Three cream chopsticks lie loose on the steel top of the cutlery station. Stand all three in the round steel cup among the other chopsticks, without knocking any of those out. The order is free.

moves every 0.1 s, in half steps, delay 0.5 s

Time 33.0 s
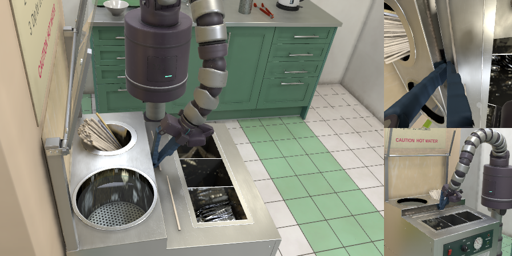C537 R485710477447584488582555518000e522590509

R514504504509494470500
R517504506511492466500
R521504505510490465500
R522504506511488466500
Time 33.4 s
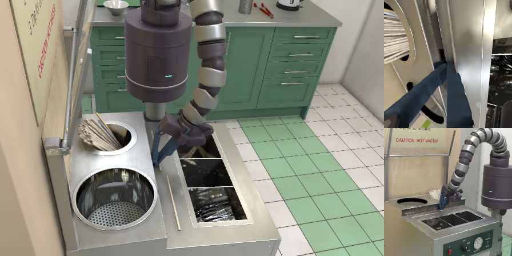C537 R486710477449585488583552520000e521589509

R524504507511484474500
R537504509507476484500
R548504517504470495500
R551504522504468498500
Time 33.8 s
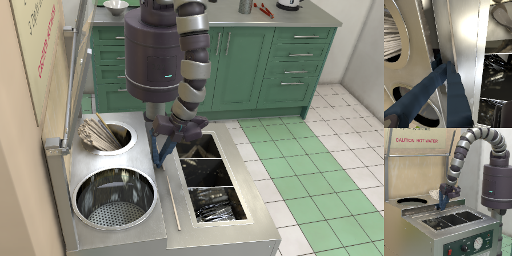C537 R489711478470595492591531527000e508583507

R547504522502468499500
R534502520502474499500
R523500517502482499500
R512500509502490499500
